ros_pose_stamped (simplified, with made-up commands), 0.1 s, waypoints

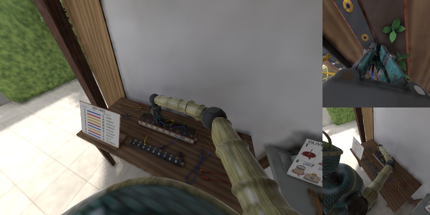R 719 317 102, -14 -17 -98, 78 -63 0, 12. Base. Head 23 42. Camera 128 32 858, 69 29 -67, 39 -92 0
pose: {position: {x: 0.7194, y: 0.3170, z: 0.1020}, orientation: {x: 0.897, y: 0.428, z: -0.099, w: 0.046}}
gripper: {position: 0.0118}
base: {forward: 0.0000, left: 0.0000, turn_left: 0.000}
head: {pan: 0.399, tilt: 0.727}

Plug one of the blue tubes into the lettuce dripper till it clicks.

pose: {position: {x: 0.7198, y: 0.3171, z: 0.1029}, orientation: {x: 0.896, y: 0.429, z: -0.105, w: 0.048}}
gripper: {position: 0.0005}
base: {forward: 0.0003, left: 0.0000, turn_left: -0.001}
head: {pan: 0.392, tilt: 0.727}
